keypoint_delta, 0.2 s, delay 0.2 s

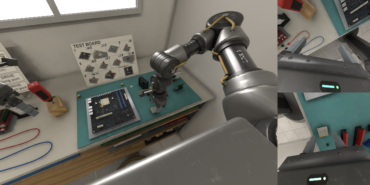R 97 510 316, 0 100 0, -38 0 93, 56. L -420 315 193, 0 100 0, 91 0 -42, 110. Base. Head -20 51. Camera 570, 0 77 63, 100 0 0

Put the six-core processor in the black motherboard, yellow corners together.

R504521498498500498498501498 L500500500 B500500500 E501500
